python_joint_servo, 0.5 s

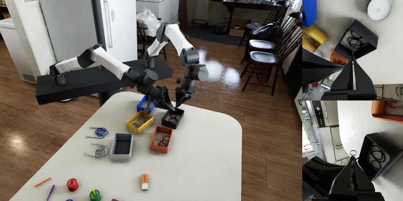R joints 42 66 48 6 73 -89, 596 188 91, 42 77 -48, -39 -33 -86, 2. L joints 0 46 65 47 64 -6, 564 233 83, 34 -44 -83, 26 90 -36, 2. Camera 1220 -210 679, -74 33 -59, 40 92 2
right.servo_j([0.728, 1.158, 0.846, 0.097, 1.272, -1.556])
right.gripper.move(0.002)
left.servo_j([-0.006, 0.798, 1.142, 0.820, 1.118, -0.110])
left.gripper.move(0.002)

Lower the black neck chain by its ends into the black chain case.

right.servo_j([0.733, 1.245, 0.755, 0.177, 1.295, -1.568])
right.gripper.move(0.000)
left.servo_j([-0.006, 0.884, 1.129, 0.787, 1.121, -0.100])
left.gripper.move(0.000)
